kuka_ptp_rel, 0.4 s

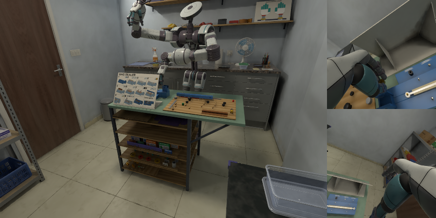R joints 114 47 -57 104 -104 107 -131, 650 -221 1495, 0 0 -100, 100 0 0, 119, tips 21 -14 152, 30 130 154, 6 130 155. L joints 87 34 -92 114 37 -94 103, 648 45 970, 1 1 -100, -93 -38 -1, 10, tips 21 -43 153, 34 -72 154, 9 -74 154. Torso joints 543. Base. Camera 1834 1043 1395, -70 -58 -41, -63 78 -4

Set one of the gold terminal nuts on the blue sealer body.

R: PTP_REL {A1 -0.13, A2 -0.11, A3 -0.12, A4 -0.07, A5 -0.08, A6 -0.06, A7 0.02}
L: PTP_REL {A1 -2.50, A2 -4.85, A3 -2.04, A4 -1.51, A5 -3.10, A6 1.25, A7 0.03}
L: GRIP(0.0)
